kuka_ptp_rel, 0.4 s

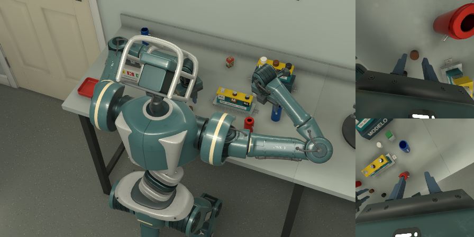R joints 85 81 -45 137 -76 114 77, 302 -323 1080, 27 -9 -96, -35 -94 -1, 51. L joints 89 21 -93 114 -92 88 145, 352 24 898, 0 0 -100, 80 -60 0, 40. Torso joints 350. Base. Camera -885 -514 2424, 57 28 -77, 38 -92 -5

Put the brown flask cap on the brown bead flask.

R: PTP_REL {A1 0.02, A2 -0.09, A3 0.00, A4 -0.02, A5 0.00, A6 0.06, A7 0.06}
L: PTP_REL {A1 -0.93, A2 -0.01, A3 -0.80, A4 0.06, A5 -1.26, A6 -0.70, A7 0.16}
